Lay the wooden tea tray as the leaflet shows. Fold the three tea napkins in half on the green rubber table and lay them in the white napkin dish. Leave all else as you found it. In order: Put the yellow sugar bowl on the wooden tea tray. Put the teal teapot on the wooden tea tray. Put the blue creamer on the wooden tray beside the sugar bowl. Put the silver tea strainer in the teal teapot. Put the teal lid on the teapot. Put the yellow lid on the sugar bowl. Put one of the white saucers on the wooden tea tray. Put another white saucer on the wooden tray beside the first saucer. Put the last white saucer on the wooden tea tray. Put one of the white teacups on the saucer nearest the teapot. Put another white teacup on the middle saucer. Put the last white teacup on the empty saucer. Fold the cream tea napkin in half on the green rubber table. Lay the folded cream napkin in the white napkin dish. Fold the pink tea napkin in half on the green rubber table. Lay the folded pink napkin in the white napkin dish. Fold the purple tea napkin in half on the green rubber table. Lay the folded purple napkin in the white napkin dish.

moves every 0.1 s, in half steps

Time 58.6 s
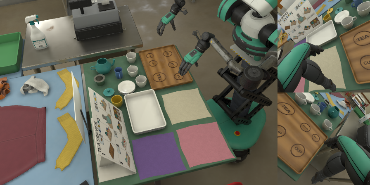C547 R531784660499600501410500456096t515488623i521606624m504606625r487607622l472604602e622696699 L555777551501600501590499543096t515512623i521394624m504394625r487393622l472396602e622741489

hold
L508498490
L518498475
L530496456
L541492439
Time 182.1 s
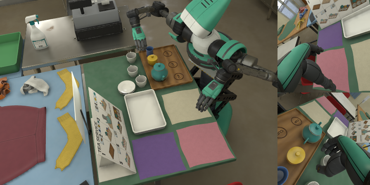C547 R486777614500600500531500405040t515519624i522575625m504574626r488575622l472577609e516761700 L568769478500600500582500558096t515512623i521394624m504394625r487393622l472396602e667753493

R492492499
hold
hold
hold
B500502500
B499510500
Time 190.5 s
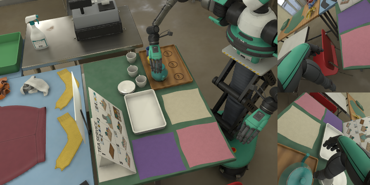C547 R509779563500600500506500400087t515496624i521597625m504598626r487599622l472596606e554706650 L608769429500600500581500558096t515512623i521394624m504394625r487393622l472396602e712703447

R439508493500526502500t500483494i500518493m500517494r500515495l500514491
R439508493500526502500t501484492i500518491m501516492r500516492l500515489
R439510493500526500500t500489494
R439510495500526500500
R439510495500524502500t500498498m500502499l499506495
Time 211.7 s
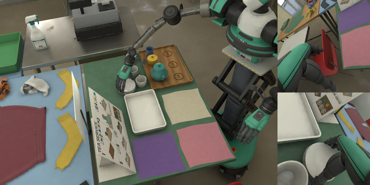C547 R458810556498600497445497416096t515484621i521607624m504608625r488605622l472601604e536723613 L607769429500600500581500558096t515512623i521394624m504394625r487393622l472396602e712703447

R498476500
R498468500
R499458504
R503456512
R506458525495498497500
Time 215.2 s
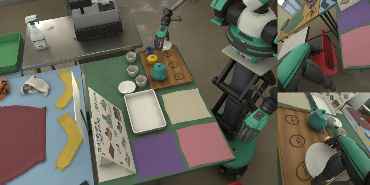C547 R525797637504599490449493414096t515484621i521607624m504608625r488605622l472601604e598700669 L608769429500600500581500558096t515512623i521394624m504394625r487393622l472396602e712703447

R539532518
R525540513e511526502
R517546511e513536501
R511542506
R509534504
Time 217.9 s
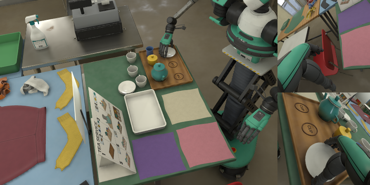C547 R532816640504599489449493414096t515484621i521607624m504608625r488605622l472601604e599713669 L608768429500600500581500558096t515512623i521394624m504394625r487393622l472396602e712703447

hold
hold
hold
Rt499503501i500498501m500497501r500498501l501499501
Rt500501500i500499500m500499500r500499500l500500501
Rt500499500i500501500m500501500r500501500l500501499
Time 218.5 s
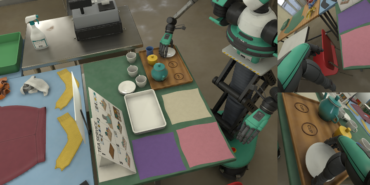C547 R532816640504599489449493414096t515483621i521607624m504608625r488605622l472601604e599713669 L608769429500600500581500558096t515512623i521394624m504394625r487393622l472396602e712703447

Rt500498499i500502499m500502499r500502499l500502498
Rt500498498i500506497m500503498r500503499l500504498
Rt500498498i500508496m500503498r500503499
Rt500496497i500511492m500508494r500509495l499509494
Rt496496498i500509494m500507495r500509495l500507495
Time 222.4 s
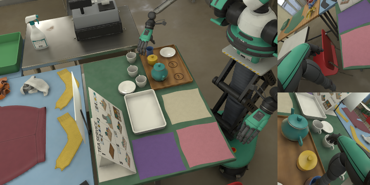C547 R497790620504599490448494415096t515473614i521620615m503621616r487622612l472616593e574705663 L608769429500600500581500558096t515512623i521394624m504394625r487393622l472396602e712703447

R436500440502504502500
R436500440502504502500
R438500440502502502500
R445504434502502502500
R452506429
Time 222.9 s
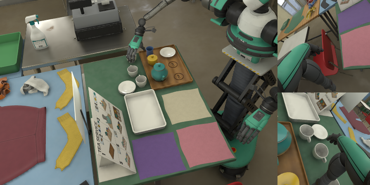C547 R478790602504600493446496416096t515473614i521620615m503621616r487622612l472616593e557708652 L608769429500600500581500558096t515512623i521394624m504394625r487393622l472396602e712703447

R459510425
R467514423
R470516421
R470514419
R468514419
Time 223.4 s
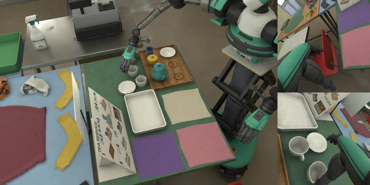C547 R468794580504600493445496416096t515473614i521620615m503621616r487622612l472616593e545712638 L608769429500600500581500558096t515512623i521394624m504394625r487393622l472396602e712703447

R468516421e461512433
R471518423
R472516428
R482524447
R488532464
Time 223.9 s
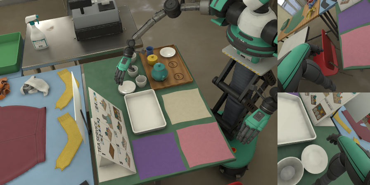C547 R460799561504600493445496416096t515473614i521620615m503621616r487622612l472616593e536717620 L608769429500600500581500558096t515512623i521394624m504394625r487393622l472396602e712703447

R490536475
R494536481
R495530487
R498522490
R499510494
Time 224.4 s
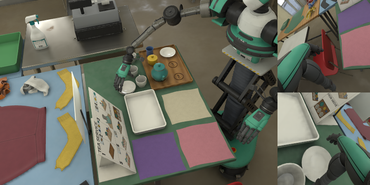C547 R458808556504600493445496416096t515473614i521620615m503621616r487622612l472616593e535724612 L607769429500600500581500558096t515512623i521394624m504394625r487393622l472396602e712703447

hold
hold
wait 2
R500500500
R500504500
R500510500
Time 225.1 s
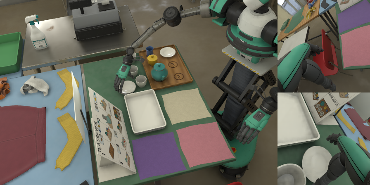C547 R458809556504600493445496416096t515473614i521620615m503621616r487622612l472616593e536724611 L608769429500600500581500558096t515512623i521394624m504394625r487393622l472396602e712703447

R500512500502500500500
R500512500
R500510500
R500510500
R500510500
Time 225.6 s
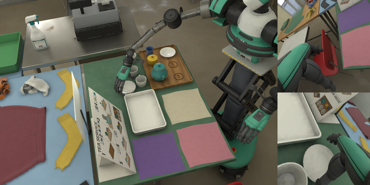C547 R458812555504600494445497416096t515473614i521620615m503621616r487622612l472616593e536727609 L608769429500600500581500558096t515512623i521394624m504394625r487393622l472396602e712703447

R502512500
R500512502
R500510500
R500510500
R500510500
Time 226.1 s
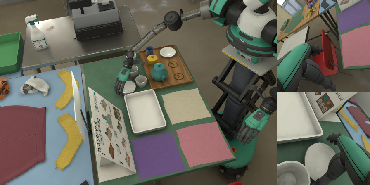C547 R458815556504600493445497416096t515473614i521620615m503621616r487622612l472616593e536729607 L608769429500600500581500558096t515512623i521394624m504394625r487393622l472396602e712703447

hold
hold
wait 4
R498498500
hold
R500498500
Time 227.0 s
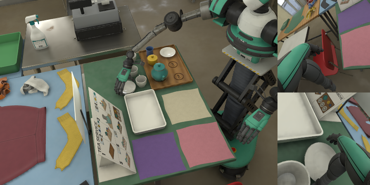C547 R458815556504600494445497416096t515473614i521620615m503621616r487622612l472616593e536730606 L608769429500600500581500558096t515512623i521394624m504394625r487393622l472396602e712703447

hold
Rt500501501i500498501m501499501r500499501l500499501
Rt500506504i500493505m501493505r500493505l500493505
Rt500512507i500488508m500488508r500488508l500489509
Rt500512507i500488508m500487508r500487508l500489508
Rm500488505r500487505l500495504
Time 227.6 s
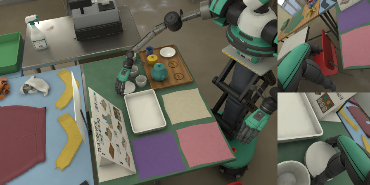C547 R458815556504600494445497416096t515482620i521611622m504610624r487611619l472606601e536730606 L608769429500600500581500558096t515512623i521394624m504394625r487393622l472396602e712703447

Rt500497498m500494501r500494502l500497502
Rt500505502i500496502m500499500r500494501l500497502
Rt500514505i500495502
Rt500517505
Rt500515505m500499500r500499500
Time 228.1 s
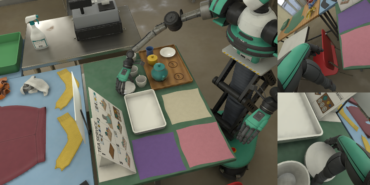C547 R458815556504600493445497416096t515482621i521608623m504608625r487605621l472601604e536730606 L608769429500600500581500558096t515512623i521394624m504394625r487393622l472396602e712703447

Rt500513504m500498500
Rm500497500r501497501
Rr501496501
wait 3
R500500500
R500496500t498512504
R500494500
R500494500
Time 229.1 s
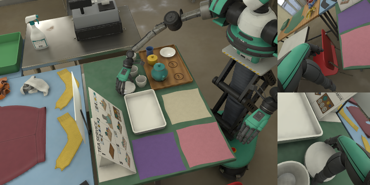C547 R458814556504600494445497416096t515483621i521608623m504608624r487605621l472601604e536729607 L608769429500600500581500558096t515512623i521394624m504394625r487393622l472396602e712703447

R502494500
R502494500
R500494500
R498494500
hold
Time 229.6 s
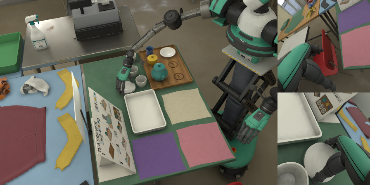C547 R458813555504600494445497416096t514489623i521606624m504606625r488603622l472601604e536728608 L608769429500600500581500558096t515512623i521394624m504394625r487393622l472396602e712703447

Rt501508502i500494502m500497501r500499500l500499501
Rt501507502i500494502m500496501l500497502
Rt501505502
Rt501502501
Rt501499500i500498501
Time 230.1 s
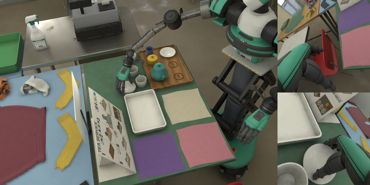C547 R458813555504600494445497416091t515496625i521602626m504602626r488602622l472597606e536728608 L608769429500600500581500558096t515512623i521394624m504394625r487393622l472396602e712703447

Rt499494498i500503498m500504498r500505498l500506497
Rt503485494i500513494m500513494r500512495l500511494
Rt505479490i500517490m500517491r500516492l499519487
Rt500480490i500517491m500514493r500514493
R500498500t497485491i500512493r500509495
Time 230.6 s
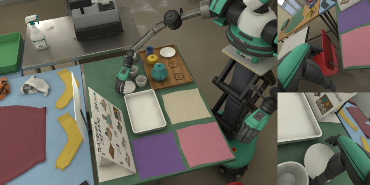C547 R458813556504600494445497416096t518477617i521616619m504618618r488617615l472614595e536728608 L608769429500600500581500558096t515512623i521394624m504394625r487393622l472396602e712703447

Rt497495496i500504496l500504496
R500498500t499500499m500501499
Rt500502501i500499499
hold
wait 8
R500502500
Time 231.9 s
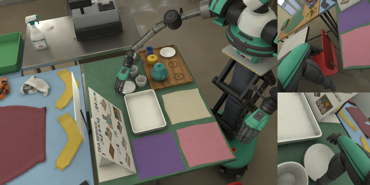C547 R458813556504600494445497416096t515473614i521620615m504621616r488621612l472615594e536728608 L608769429500600500581500558096t515512623i521394624m504394625r487393622l472396602e712703447

R502506502498500500500
R503508503496500501500
R501508506497502503500
R503508503497502503500
R503508503494500501500
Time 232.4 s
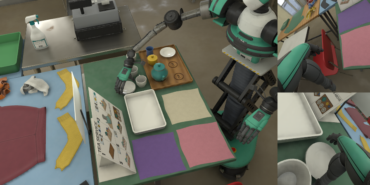C547 R459815556502600490445493417096t515473614i521620615m504621616r488621612l472615594e537729609 L608769429500600500581500558096t515512623i521394624m504394625r487393622l472396602e712703447

R502508502496500501500
hold
hold
hold
Rt500504503i500496503m500495504r500494504l500495504
Rt500511507i500490507m500490507r500489507l500490508
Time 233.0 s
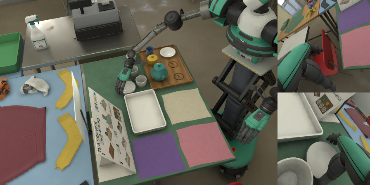C547 R459816556502599489445492417096t515474616i521618616m504619618r488619614l473612597e537731609 L608769429500600500581500558096t515512623i521394624m504394625r487393622l472396602e712703447

Rt500512507i500489507m500488508r500488508l500489508
Rt500510505i500489507m500488506r500488506l499493505
Ri500490505m500495503r500495503
R500500502t500505502i500500499m500499500r500496501l500499500
Rt500510503i499499499m500499499r500501500
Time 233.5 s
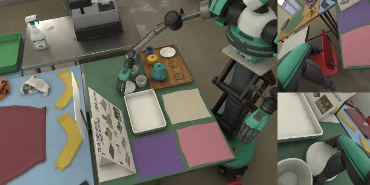C547 R459815556502599489445492417096t515483621i522609623m504610624r488607621l472602603e537730610 L608769429500600500581500558096t515512623i521394624m504394625r487393622l472396602e712703447

R500502502t500514505i499498500m500497500r500499500
Rt500513504i499496501
Ri500496501
Ri500496501
Rt499512503i500496501
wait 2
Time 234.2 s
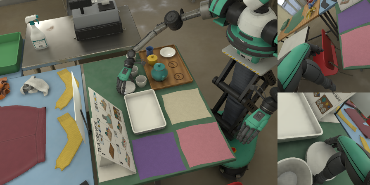C547 R459815556502599489445492417096t515485622i522610623m503611624r487608621l473600605e537730610 L608769429500600500581500558096t515512623i521394624m504394625r487393622l472396602e712703447

hold
hold
hold
hold
Rt499511503i499496501m501495501
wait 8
Rt499511503i499497500r501498501
hold
hold
R500502500
R500500500i500497500r500497501
R500500498
R500498498
hold
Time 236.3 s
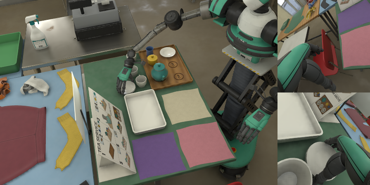C547 R459815556502599489445492417096t515485622i521609623m504610624r488608621l473601604e537730610 L608769429500600500581500558096t515512623i521394624m504394625r487393622l472396602e712703447

R500498498
R500496498
hold
R498496500
hold
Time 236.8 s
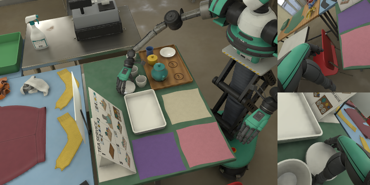C547 R458815556502599489445492417096t515485622i521608623m504610624r488608621l473601604e537730610 L608769429500600500581500558096t515512623i521394624m504394625r487393622l472396602e712703447

R500494500i499499499
hold
hold
hold
R500496500
R500494500
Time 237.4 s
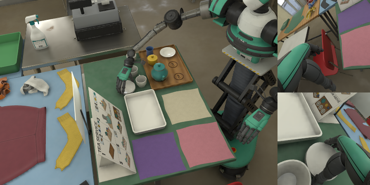C547 R458814556502599489445492417096t514485622i521608623m504610624r488608621l473601604e537729610 L607769429500600500581500558096t515512623i521394624m504394625r487393622l472396602e712703447

R500494502
R500494502
R500494500
R500494500
R500492500
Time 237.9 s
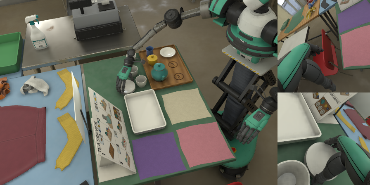C547 R458812556502599489445492417096t514485622i521608623m504610624r488608621l473601604e537728611 L608769429500600500581500558096t515512623i521394624m504394625r487393622l472396602e712703447

hold
hold
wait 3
Ri500500499r500497501
hold
hold
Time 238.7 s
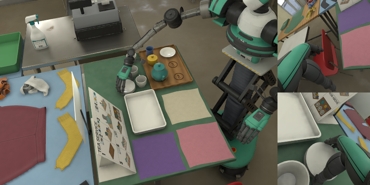C547 R458812556502599489445492417096t514485622i521609623m504610624r487607622l473602604e537728612 L608769429500600500581500558096t515512623i521394624m504394625r487393622l472396602e712703447

R500492500
R500484500498498498500
R500476502497498495500
R499470504496498493500
R500464508494498493500
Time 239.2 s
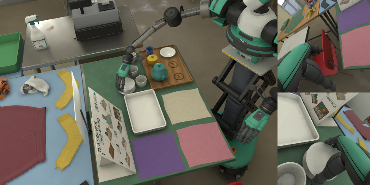C547 R459807556506599487446492416096t514485622i521609623m504610624r487608622l473602604e536726613 L608769429500600500581500558096t515512623i521394624m504394625r487393622l472396602e712703447

R503460514494496493500
R510456526497496495500
R515456540500494498500
R517462549500494500500
R518466553498494498500
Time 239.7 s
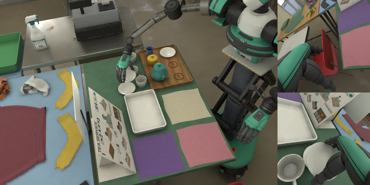C547 R462796566509599485450492414096t514485622i521609623m504610624r487608622l473602604e538720624 L608769429500600500581500558096t515512623i521394624m504394625r487393622l472396602e712703447

R520474555500496498500
R523484556
R523490558
R524492560
R526494562
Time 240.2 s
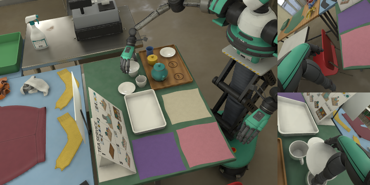C547 R468792582509598485451492413096t514485622i521609623m504610624r487608622l473602604e544716637 L608769429500600500581500558096t515512623i521394624m504394625r487393622l472396602e712703447

R528496563
R526494560
R525494558
R525496558
R527496559
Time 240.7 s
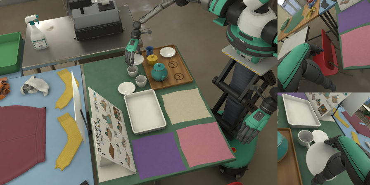C547 R475791598509598485451492413096t514485622i521609623m504610624r487608622l472602604e552712647 L608769429500600500581500558096t515512623i521394624m504394625r487393622l472396602e712703447

R532496554
R537496549
R543498546
R549498545
R555498543
